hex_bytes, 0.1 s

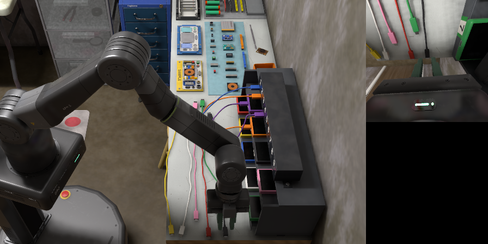R 120 1111 569, 1 97 -22, 100 0 4, 22. Camera 1158, 0 76 65, 100 0 0

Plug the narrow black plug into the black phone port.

805805809800800800CD0
